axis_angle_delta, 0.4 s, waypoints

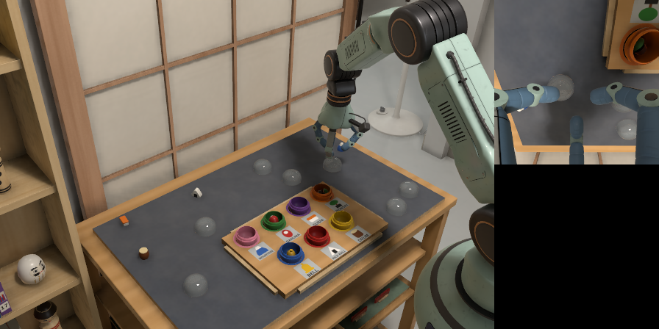R -169 -531 91, 0 0 -100, 88 -48 0, 40, tips 0 -31 134, 23 13 133, -23 13 132. Base. Camera 727 209 861, -51 -63 -58, -78 63 0

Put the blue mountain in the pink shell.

position: -8.3 -4.5 -0.8; rotation: -0.72 0.68 -0.11 0.4; gripper: 3.3; thumb: 0.0 0.2 0.0; index: -0.4 -0.2 -0.2; middle: 0.3 -0.2 0.0
